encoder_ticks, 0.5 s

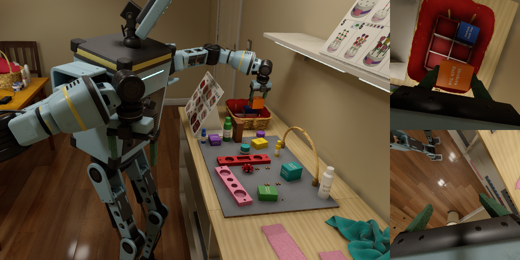R joints 97 82 -62 132 -75 107 -47, 297 -364 1140, 0 0 -100, 99 17 0, 110. L joints 109 77 -109 65 84 -87 -63, 379 705 989, -17 20 -97, 79 62 -1, 69. Torso joints 498. Base. Camera 746 -923 1576, -38 81 -44, 90 44 3
3156,2976,1343,3548,1199,3270,1512,110,3290,2923,806,2792,2998,1063,1334,69,498,0,0,2048

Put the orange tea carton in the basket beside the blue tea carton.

3156,2976,1343,3548,1199,3270,1512,110,3165,2902,785,2641,3065,1223,1163,67,498,0,0,2048
